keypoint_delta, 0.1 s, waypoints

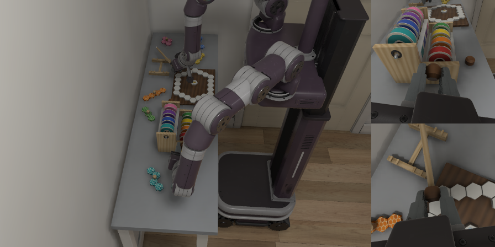R -45 1037 1256, -31 81 50, 86 0 52, 24. L -14 1017 778, -1 34 94, 96 25 -8, 24. Base. Camera 1106, 0 75 66, 100 0 0

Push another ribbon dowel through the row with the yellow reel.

R518501507507502497463501478 L500500500476494502521505498 B500501500
